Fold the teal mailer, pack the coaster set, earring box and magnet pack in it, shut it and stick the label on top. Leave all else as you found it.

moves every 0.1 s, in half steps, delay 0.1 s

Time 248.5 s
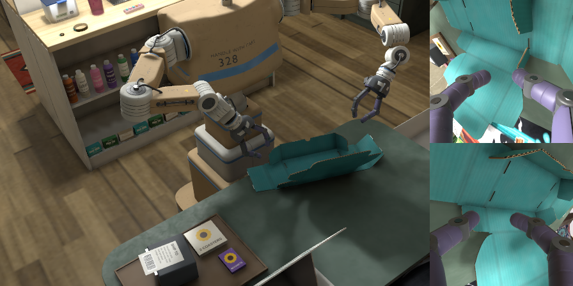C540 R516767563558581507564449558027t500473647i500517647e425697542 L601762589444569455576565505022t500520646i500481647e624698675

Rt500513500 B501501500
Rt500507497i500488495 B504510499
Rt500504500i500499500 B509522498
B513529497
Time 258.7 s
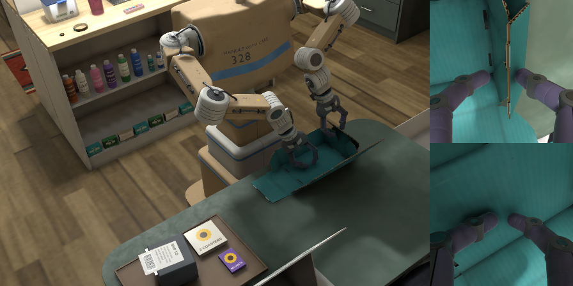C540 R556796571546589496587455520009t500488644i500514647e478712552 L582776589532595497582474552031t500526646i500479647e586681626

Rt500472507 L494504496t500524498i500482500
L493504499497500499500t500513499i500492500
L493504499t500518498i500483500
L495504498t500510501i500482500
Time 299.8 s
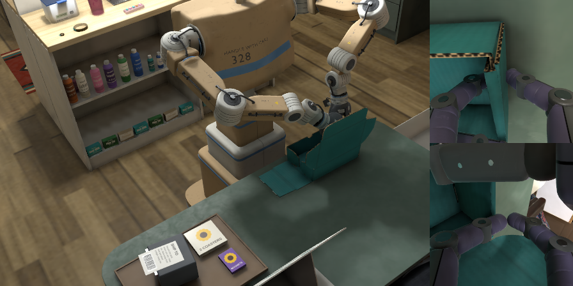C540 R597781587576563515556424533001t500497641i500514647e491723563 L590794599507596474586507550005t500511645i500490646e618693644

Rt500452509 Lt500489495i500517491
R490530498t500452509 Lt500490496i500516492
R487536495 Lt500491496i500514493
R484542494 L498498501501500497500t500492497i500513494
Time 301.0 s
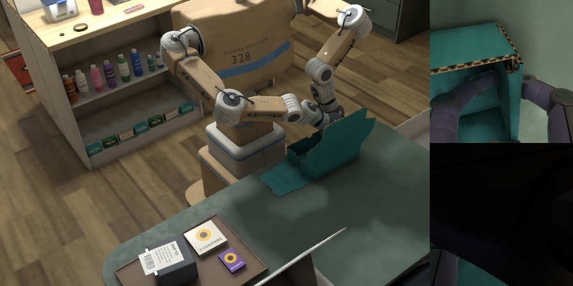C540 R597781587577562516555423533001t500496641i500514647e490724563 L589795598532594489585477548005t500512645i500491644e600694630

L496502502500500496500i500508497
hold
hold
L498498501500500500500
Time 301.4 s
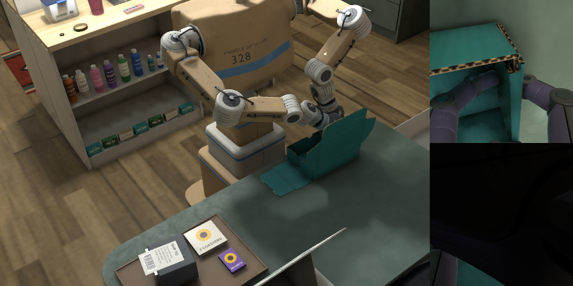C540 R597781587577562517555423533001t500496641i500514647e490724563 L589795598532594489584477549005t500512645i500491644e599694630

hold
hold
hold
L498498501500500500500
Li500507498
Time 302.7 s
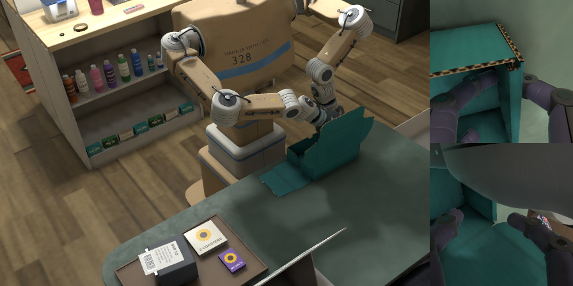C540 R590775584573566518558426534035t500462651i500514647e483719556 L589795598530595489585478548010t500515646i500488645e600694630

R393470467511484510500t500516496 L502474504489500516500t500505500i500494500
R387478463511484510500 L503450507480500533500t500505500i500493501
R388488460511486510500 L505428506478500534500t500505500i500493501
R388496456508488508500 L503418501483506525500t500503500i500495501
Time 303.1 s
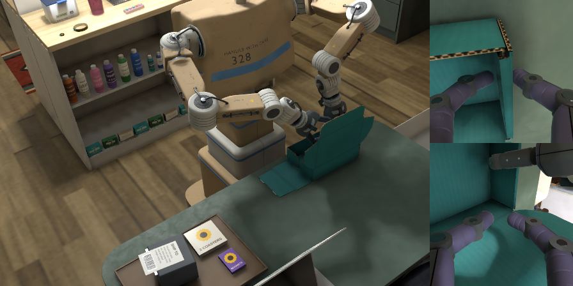C540 R567769576566569530560427534012t500485647i500514647e464713547 L590788598517597480587496550022t500520646i500482645e614687641

R387506448506492504500 L491436495490526511500i500497501
R387516443503494503500e405490492 L484462489496546500500t500502501i500497501e511476519
R392522443e412490500 L480482485497560493500e501488506
R396528443e419496505 L477492484495566489500e500496500
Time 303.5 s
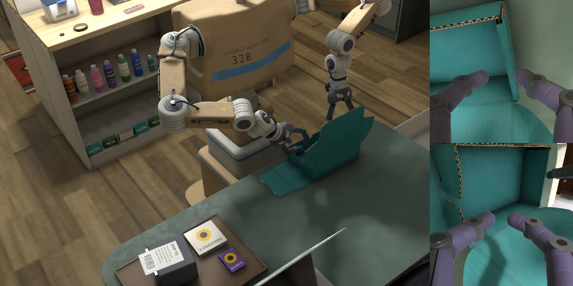C540 R543772565563569535560428535012t500485646i500514647e442711545 L587776596505596471596504528029t500523646i500478647e619681647

R402544447 L478496486492570488500i500499500e500502500
R411558452 L477498484492570488500t500501500i500498500
R420572457 L481502482494568487500
R427576460 L485508481494568487500t500502500i500498500
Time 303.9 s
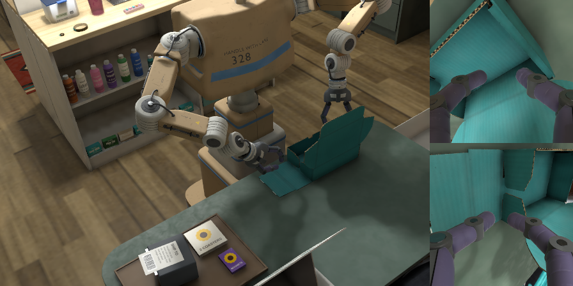C540 R523783553563569536560428535012t500485646i500514647e429714548 L582776592497594466597495476032t500524647i500476647e618681647

R456548476 L492518477492568486500e497512493
R487514495 L498530477489566485500t500503500i500498500
L502542475488564483500i500498500
L505550476489556485500
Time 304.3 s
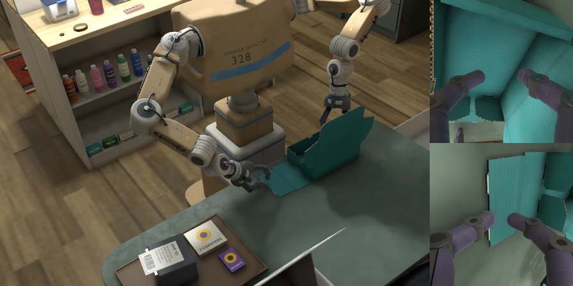C540 R515792549563569536560428535012t500485646i500514647e427716549 L581780587491593465576484437035t500526647i500475647e618684646

Re507500497 L502560486492536492500e504562494
L503564497
L502556504497502499500
L500538504
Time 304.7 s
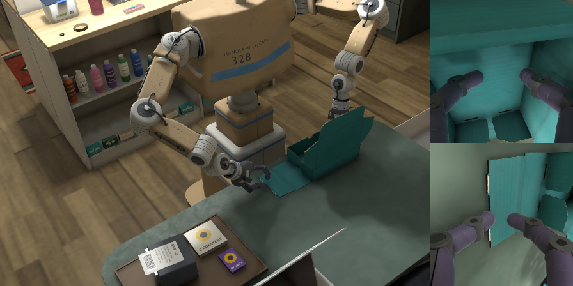C540 R515792549562569536560428535012t500485646i500514647e427716549 L581793583487592463555476420038t500528647i500473647e618695644

L502522504
L505516502i500494503
Li500492504
Li500490505
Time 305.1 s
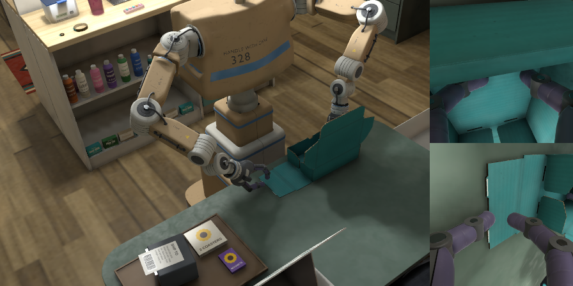C540 R515791549562569536560428535012t500485646i500514647e428716549 L580797584486592463555476420032t500528647i500479643e618698644

Li500489506
Li500488506
Li500487507
Li500486507
Li500485507
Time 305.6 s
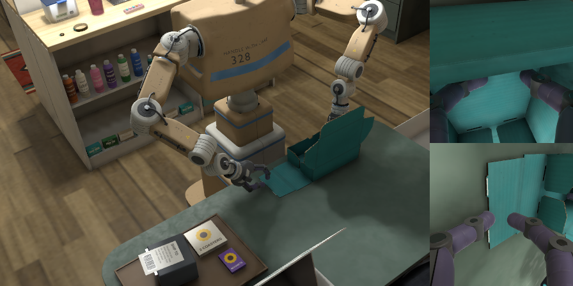C540 R515792549562569536560428535012t500485646i500514647e428716549 L580796584486592463555476420033t500528647i500478643e618698644

Li500484507
Li500482507
Li500481507
R504502500 Li500480506
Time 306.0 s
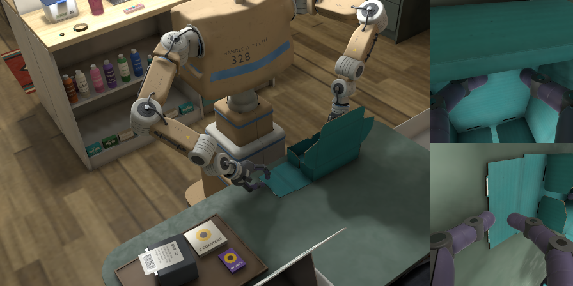C540 R515792549562569536560428535012t500485646i500514647e428716549 L581796583486592463555476420034t500528647i500478645e618697644

R508510499500498500500 Li500479506
R509514496 Li500478506
R511516495500496500500 Li500477506
R515512500
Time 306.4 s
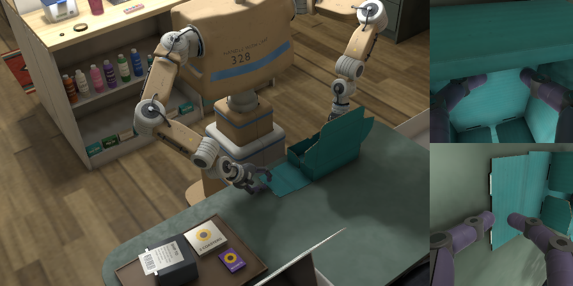C540 R517794548562569537559428535012t500485646i500514647e430717549 L581796583486592463555476420034t500528647i500477646e618697644

R522504510 Li500476505
R519498513 Li500476505
R511494510 Li500475505
R510488509 Li500474505
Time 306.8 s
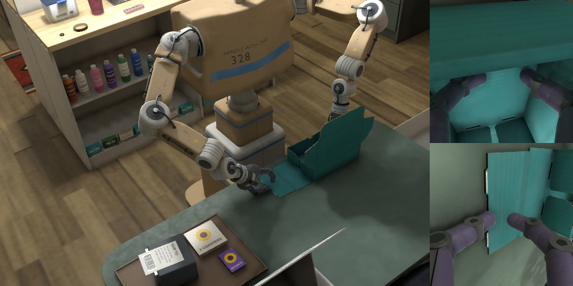C540 R519795549561570537560428536012t500485646i500514647e434718548 L581796583486592463555476420035t500528647i500477646e618697644

R510480509 Li500474504
R510472509 Li500473504
R511468510 Li500473504
R516466512500500500500t500507498 Li500473504
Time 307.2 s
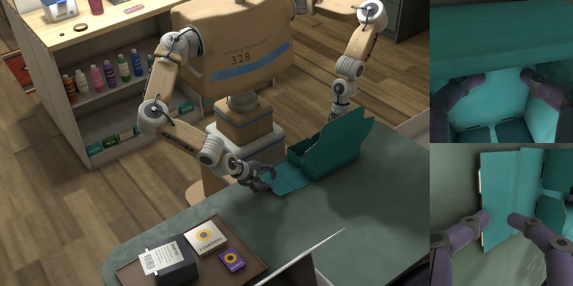C540 R520791549561570537560429536017t500480648i500514647e433717548 L581795583486592463555476420036t500528647i500476646e618697644

R523464516497498503500t500508498 Li500473504
R531464521493498510500t500510497 Li500472504
R541468528490500517500t500510497
R547476532485500524500t500510497
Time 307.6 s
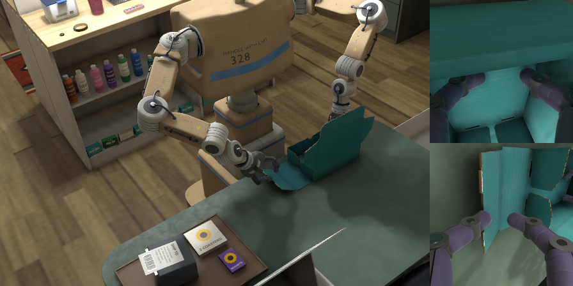C540 R524783552554577533566437540011t500486645i500514647e437711546 L581795583486592463555476420036t500528647i500475646e618697644

R546496530483498530500 Li500471504
R535508524481498535500e594470495
R525516517481500535500t500494504e599472502 Li500470503
R510520509481500530500t500492505i500496499
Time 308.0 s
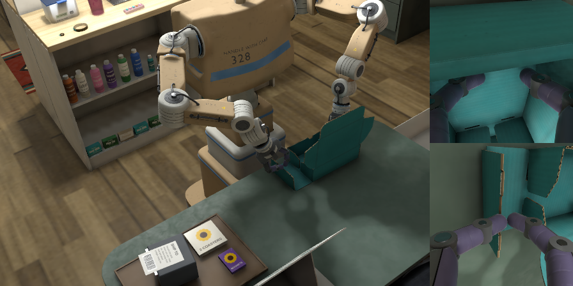C540 R532783556535591522578459548000t500500639i500514647e456705545 L581795583486592463555476420036t500528647i500475646e618697644

R501522502483500525500t500493505i500490496
R493522499488502518500t500495504i500483493 Li500470503
R492518497494502511500t500498503i500475488
Rt500499503i500472486
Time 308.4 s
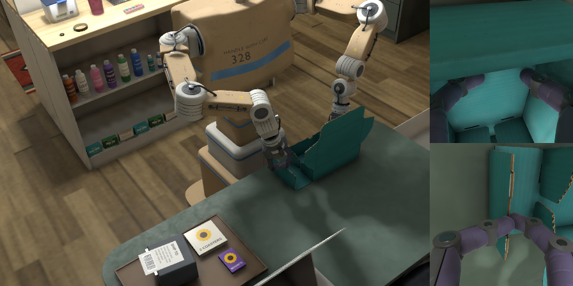C540 R532785556524596514582472550000t500505636i500513646e464703546 L581795583486592463555476420037t500528647i500475646e618697644

hold
R496510500
R496500500i500472486
R502482504497500503500 Li500470503
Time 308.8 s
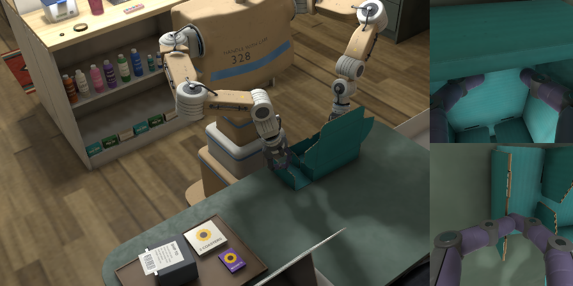C540 R531784556523596514582473550000t500504638i500510646e464702546 L581795583486592463555476420037t500528647i500474645e618697644

R511464510498500505500t500501501
R526452519495500509500t500505499i500477487e543456514
R536452526492500512500t500493507i500497501e567440523
R523470518
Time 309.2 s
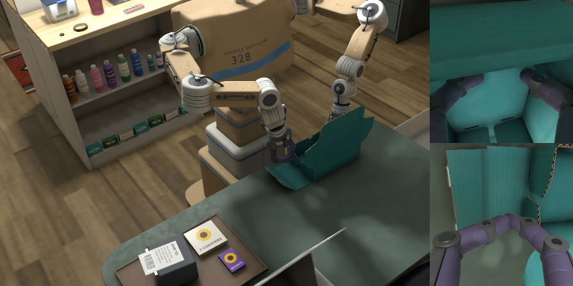C540 R535777558519598511583478551000t500502640i500509646e469697547 L581796583486592463555476420038t500528647i500474645e618697644

R510486507497500503500t500493505i500496499 Li500471504
Rt500503499i500484493
Rt500511494i500477488
Rt500505498i500488495 L498498501500500500500
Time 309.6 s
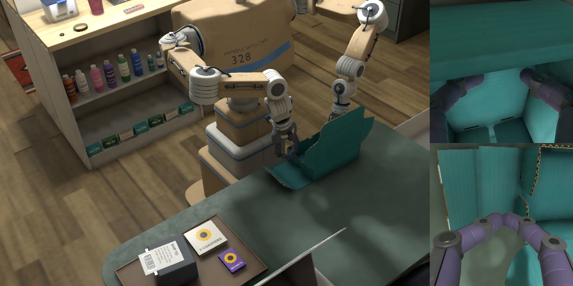C540 R537775560516598509584482551000t500495645i500507647e475692549 L581795583486592463555476420037t500528647i500474645e618697644

Rt500501499i500494497
L497504503i500475502
Li500481501
Rt500502499 Li500483501
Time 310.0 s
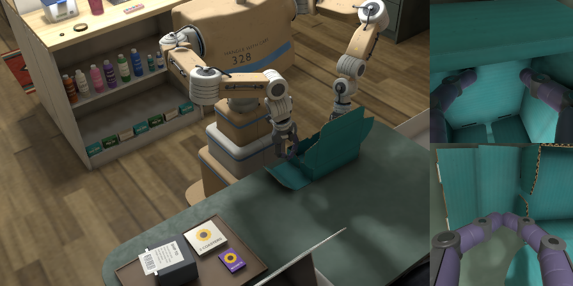C540 R537775560516598509584482551000t500494645i500507647e475692549 L582794582486592463555476420045t500527647i500466649e618696644

R499496503i500495498 L496514511t500500499i500484501
R502494505499500503500t500502499 L494530516501500497500i500486501
R509490511498500505500e528478514 L493540518500500496500i500486501
R529484520494500511500e557466529 L498538516i500485502
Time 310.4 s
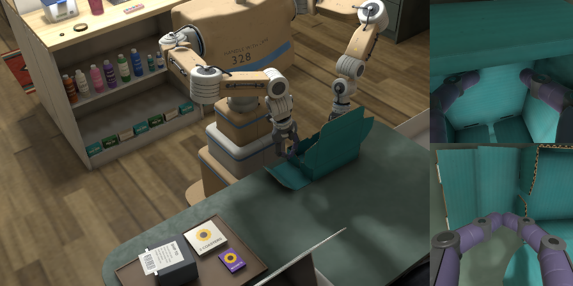C540 R538774561514599509584484551000t500494645i500507647e477690550 L580796583486592463555476420038t500527646i500473645e618697644

R548480529491500515500e584468550 Li500481504
R554484533491500515500e589476563 Li500479506
R550486528492500512500t500501499e575478561 Li500477507
R529494520494500507500 Li500477507
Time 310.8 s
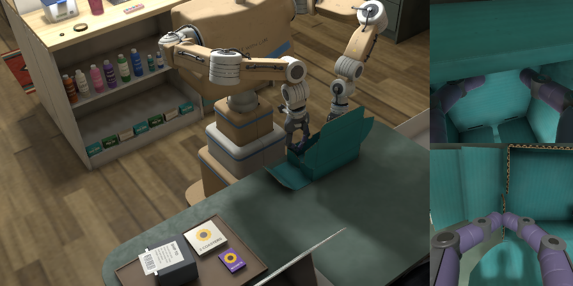C540 R547771566505600504585494552000t500494645i500507647e491685559 L580796584485592463555477420036t500527646i500476643e618698644

Li500476507
hold
Ri500496498 L507528506i500477507
hold
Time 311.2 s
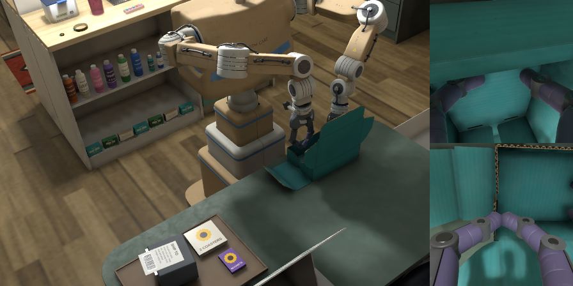C540 R549771567503600502585496552000t500493645i500506647e496684564 L580796584485592463555477420036t500527646i500476644e618698644

Li500478507
R499500498
hold
Li500478507
hold
Li500479507
R498498501
R474502485508500488500t500500499i500498498 L507526506
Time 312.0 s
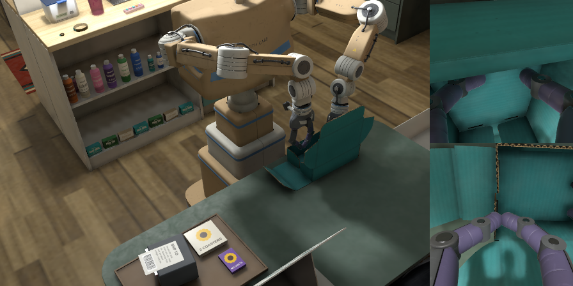C540 R549771567503600502585496552000t500493645i500506647e496684564 L580796584485592463555477420035t500527646i500476644e618698644

R441506465519500470500t500498500i500501499 L507524506
R420506453527500457500t500489501i500511500 L506524504499498494500i500479507
R414508451530500454500t500493501i500507500
R419518455530500454500t500488501i500513501e317556457 L507524506
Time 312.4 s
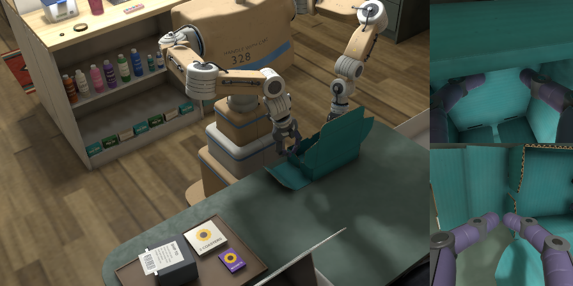C540 R537772560525595516581470550008t500487645i500511646e473688549 L580796584485592463555477420035t500527646i500476645e618698644

R427532460527500457500t500496500i500505500
R435548463524500461500t500494500i500507500 Li500479506
R443562466522500462500
R470558481516502473500i500503500 Li500478506
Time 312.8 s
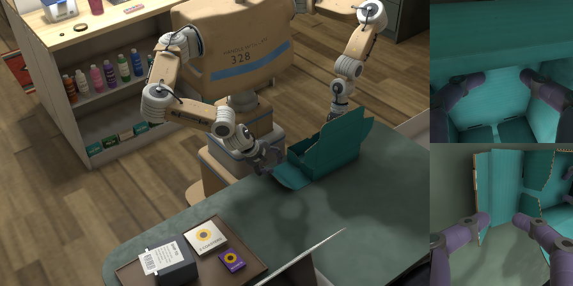C540 R522782551555576534565435540025t500478646i500521647e435705545 L580796584486592463555477420035t500527646i500476645e618697644

R503544503506502489500
R524534515501500497500t500501500i500499500
R528532518t500502500i500498500 Li500477505
R519520513t500504500i500495500
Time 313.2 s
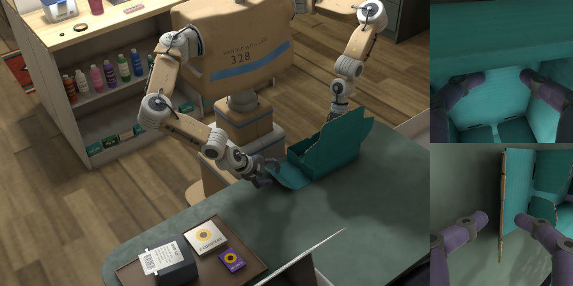C540 R524790552559572536561430537026t500478646i500521647e436710546 L580796584486592463555477420036t500527646i500476646e618697644

Rt500504500i500495500
Rt500504500i500495500 Li500476505
R501498502t500504500i500495500
Rt500504500i500495500
